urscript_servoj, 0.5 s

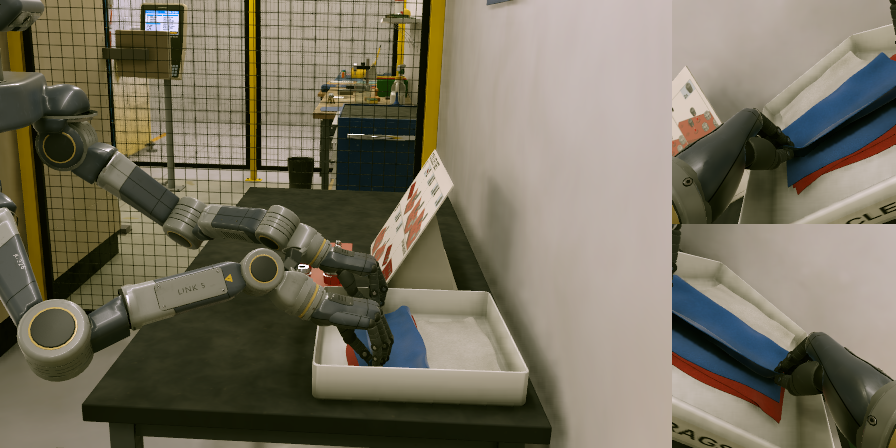R joints 31 56 -63 69 18 -45 35, 725 -188 41, 39 1 -92, 92 3 39, 0, tips 14 40 125, 21 51 126, 4 50 125, -12 47 121, -27 49 110. L joints 4 57 -55 59 0 -53 52, 726 22 41, 39 -1 -92, -92 2 -39, 0, tips 16 -43 125, 23 -53 127, 5 -50 126, -13 -47 122, -28 -49 109. Torso joints 538. Base. Camera 681 -1220 554, -2 96 -27, 100 3 2
servoj([0.5424, 0.9729, -1.0949, 1.2008, 0.3150, -0.7852, 0.6039]) # right
rq_move(255) # right
set_thumb([0.014, 0.040, 0.125]) # right
set_index([0.021, 0.051, 0.126]) # right
set_middle([0.004, 0.050, 0.125]) # right
set_ring([-0.012, 0.047, 0.121]) # right
set_little([-0.027, 0.049, 0.110]) # right
servoj([0.0774, 0.9914, -0.9568, 1.0336, 0.0069, -0.9295, 0.9007]) # left
rq_move(255) # left
set_thumb([0.016, -0.043, 0.125]) # left
set_index([0.023, -0.053, 0.127]) # left
set_middle([0.005, -0.050, 0.126]) # left
set_ring([-0.013, -0.047, 0.122]) # left
set_little([-0.028, -0.049, 0.109]) # left
set_torso([0.538])
set_base([0.000, 0.000, 0.0000])

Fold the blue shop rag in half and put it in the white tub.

rq_move(219) # right
set_thumb([0.015, 0.030, 0.124]) # right
set_index([0.021, 0.063, 0.126]) # right
set_middle([0.004, 0.064, 0.125]) # right
set_ring([-0.012, 0.063, 0.122]) # right
set_little([-0.028, 0.066, 0.109]) # right
servoj([0.0765, 0.9921, -0.9560, 1.0313, 0.0077, -0.9293, 0.9003]) # left
rq_move(218) # left
set_thumb([0.015, -0.030, 0.124]) # left
set_index([0.021, -0.065, 0.127]) # left
set_middle([0.004, -0.063, 0.125]) # left
set_ring([-0.013, -0.065, 0.122]) # left
set_little([-0.028, -0.065, 0.109]) # left
set_base([0.000, 0.000, 0.0001])
